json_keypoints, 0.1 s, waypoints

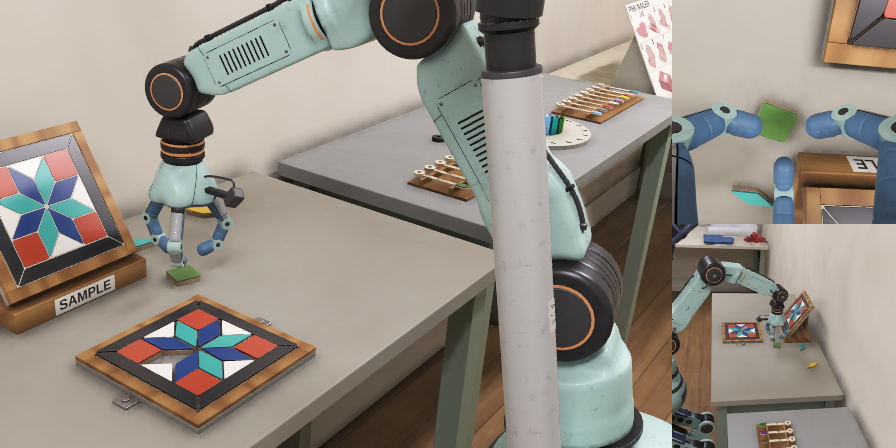R 486 116 43, 0 1 -100, 43 90 1, 39, tips 0 -27 133, 24 14 132, -24 14 133. Base. Camera -327 894 597, 53 -75 -40, -80 -59 5
{"arm": {"points": [485.8, 114.5, 162.6, 473.1, 89.3, 42.3, 498.4, 143.0, 43.0], "thumb": [0.0, -27.5, 132.9], "index": [23.9, 13.6, 132.3], "middle": [-24.3, 13.9, 132.8]}, "base": [0.0, 0.0, 0.000]}

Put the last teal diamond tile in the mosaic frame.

{"arm": {"points": [562.3, 80.3, 162.4, 558.4, 51.4, 42.2, 568.4, 110.5, 42.6], "thumb": [0.0, -28.4, 132.9], "index": [24.0, 13.6, 132.3], "middle": [-24.4, 14.0, 132.7]}, "base": [0.6, -0.2, 0.000]}
